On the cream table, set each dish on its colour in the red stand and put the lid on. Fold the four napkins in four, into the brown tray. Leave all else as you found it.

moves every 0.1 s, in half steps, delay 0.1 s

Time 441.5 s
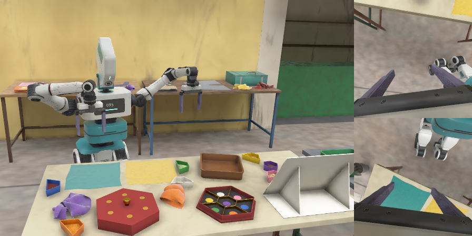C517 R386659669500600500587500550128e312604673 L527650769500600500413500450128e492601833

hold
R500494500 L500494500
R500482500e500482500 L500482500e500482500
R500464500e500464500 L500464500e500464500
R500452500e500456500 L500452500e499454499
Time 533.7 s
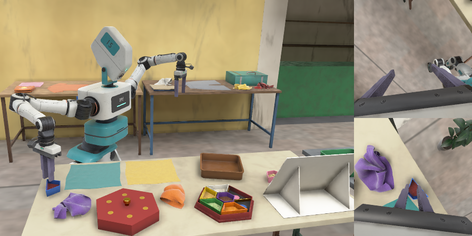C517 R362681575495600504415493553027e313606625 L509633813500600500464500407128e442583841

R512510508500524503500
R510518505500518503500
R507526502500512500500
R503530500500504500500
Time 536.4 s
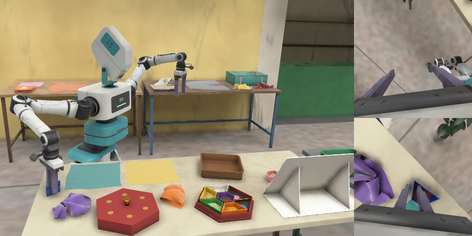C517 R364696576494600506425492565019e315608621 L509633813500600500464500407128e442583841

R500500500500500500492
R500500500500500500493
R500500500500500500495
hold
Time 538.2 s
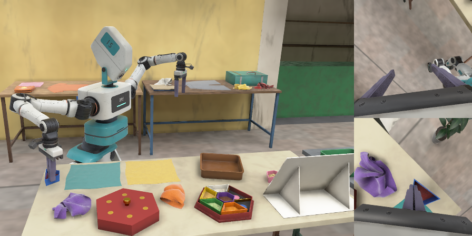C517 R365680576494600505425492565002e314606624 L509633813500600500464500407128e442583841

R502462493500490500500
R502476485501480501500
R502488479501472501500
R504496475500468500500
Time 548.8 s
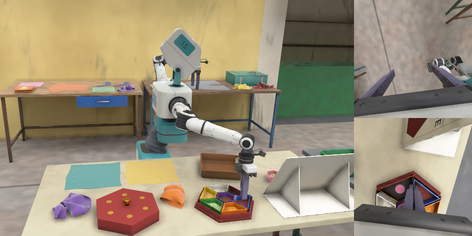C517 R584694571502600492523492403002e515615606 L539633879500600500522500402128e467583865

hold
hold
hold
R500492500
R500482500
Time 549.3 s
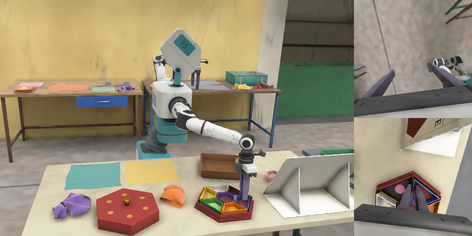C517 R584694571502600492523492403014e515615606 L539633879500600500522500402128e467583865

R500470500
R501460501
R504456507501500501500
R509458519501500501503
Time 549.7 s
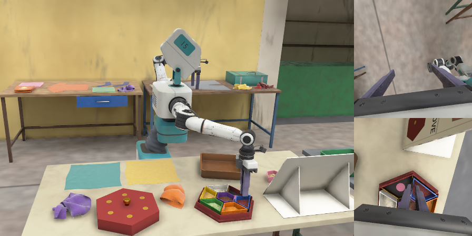C517 R584687571502600492523492403014e514615606 L539633879500600500522500402128e467583865

R521470538501498501500
R532482555504496502507
R539490568504496502500
R541494574504496502503
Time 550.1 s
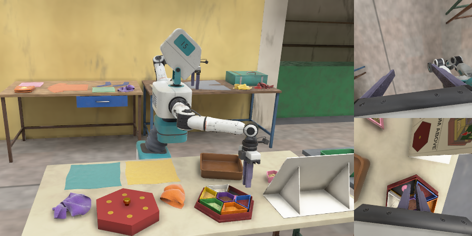C517 R590681581501600494525494403021e518616606 L539633879500600500522500402128e467583865

R543494575504494502500
R544494577507494502503
R545494575507496502500
R547494571506496500500
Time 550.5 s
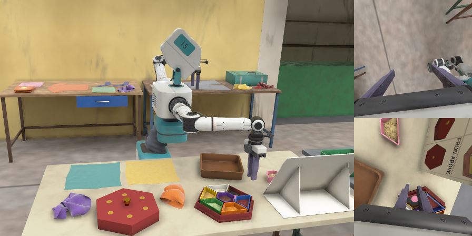C517 R599679597500600498528498404027e526620607 L539633879500600500522500402128e467583865

R551496564504494502500
R559500557504494502500
R568504549506494500500
R573504544506496500500e581526534
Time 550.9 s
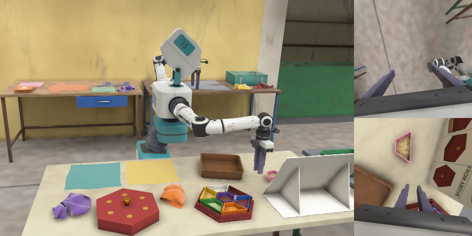C517 R611679611499600501532502405027e540627612 L539633879500600500522500402128e467583865

R575504542504496502500e582514541
R575504542504494502500e580510548
R573506541504494502500
R571508538503494500500
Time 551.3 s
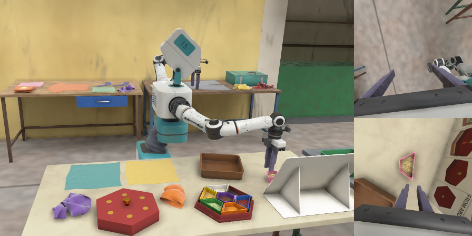C517 R628680620497600506536506407027e559630623 L539633879500600500522500402128e467583865

R558514530503496500500
R542520521
R524528511500498500500
R510532505
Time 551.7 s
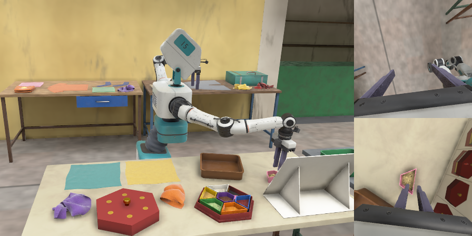C517 R639683627496600508538509408027e569630632 L539633879500600500522500402128e467583865

R501528501
R500518500
hold
R500502500
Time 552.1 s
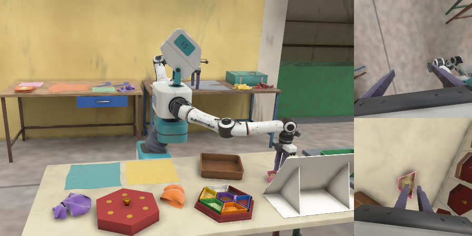C517 R639688627496600508539509408027e568632632 L539633879500600500522500402128e467583865

hold
hold
R500504500
R500508500
R500514500
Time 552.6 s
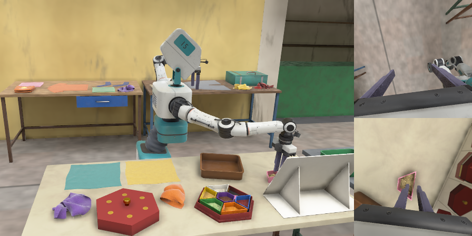C517 R639689627496600508539509408027e568632632 L539633879500600500522500402128e467583865

R500520500500500497500
R500522500
R499522499
R500516500
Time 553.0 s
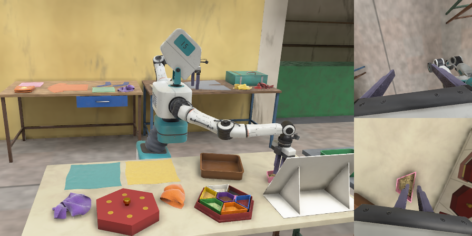C517 R639693627497600508539508408027e567634631 L539633879500600500522500402128e467583865

R499510501
R500504500
hold
R500500500
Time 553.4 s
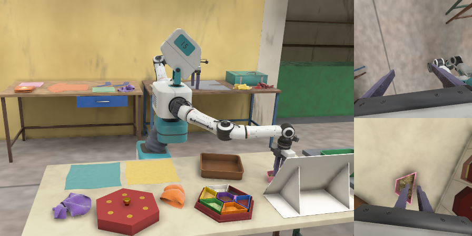C517 R639695627497600508539508408027e567634631 L539633879500600500522500402128e467583865

hold
R500500500500500500492
hold
hold
hold
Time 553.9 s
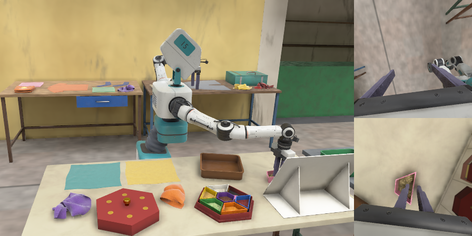C517 R639695627497600508539508408019e567635631 L539633879500600500522500402128e467583865

R500500500500500500492
hold
R500500500500500500495
hold
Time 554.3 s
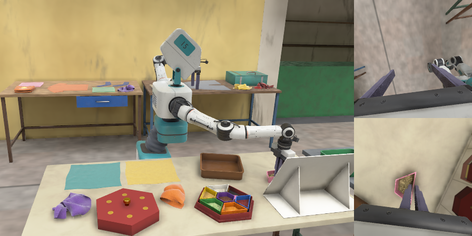C517 R639695627497600508539508408003e567635631 L539633879500600500522500402128e467583865

R500500500500500500497
hold
hold
R500492500
R500482500
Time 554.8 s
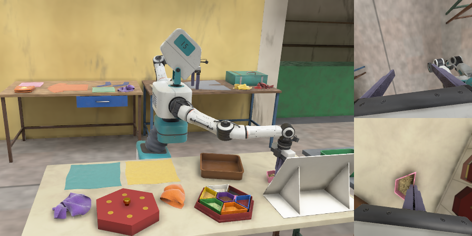C517 R639695627497600508539508408002e567634631 L539633879500600500522500402128e467583865

R500468500
R499458501
R499450501
R499448499
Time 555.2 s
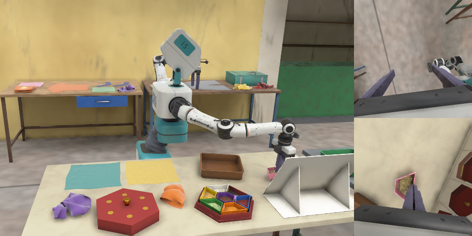C517 R639688627497600508539508408002e567631631 L539633879500600500522500402128e467583865

R497450497499498501500
R494456497499494501500
R488466492500486500500
R478478485500478500500
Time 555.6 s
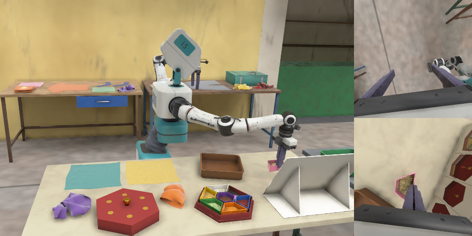C517 R638677627497600507542508410002e567627631 L539633879500600500522500402128e467583865

R470490479500472500500
R464500476501468501500
R463502475501466501500
R463502475500466500500
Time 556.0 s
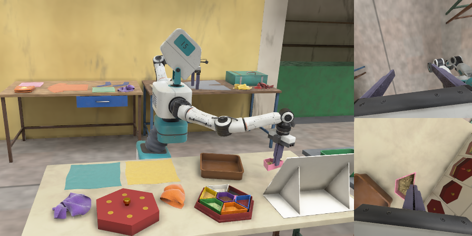C517 R631675622495600506561508421002e561627625 L539633879500600500522500402128e467583865

R463500475500466500500
R464500473501466501500
R464502473501466501500
R463500475500466500500
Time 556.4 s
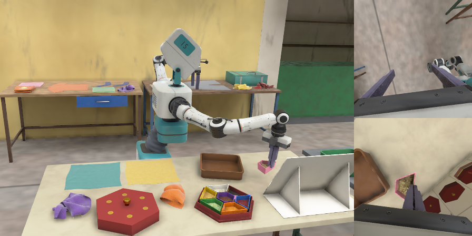C517 R623676616494600505580508440002e554628619 L539633879500600500522500402128e467583865

R463500475499466501500
R464500473500466503500
R464500473501466501500
R464502473500466500500
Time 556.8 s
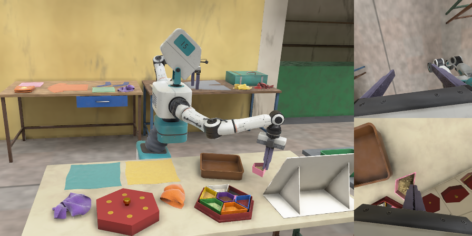C517 R615676610492600503592508463002e547627615 L539633879500600500522500402128e467583865

R463502475500466500500
R466500475501466501500
R466500475501466501500
R464500473500466500500
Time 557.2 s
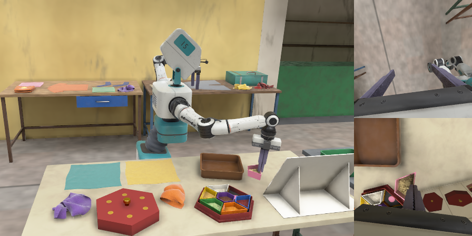C517 R608676604492600501599508488002e539625611 L539633879500600500522500402128e467583865

R463500475500466500500
R463500475500466500500
R464500473500466500500
R464500473501466501500
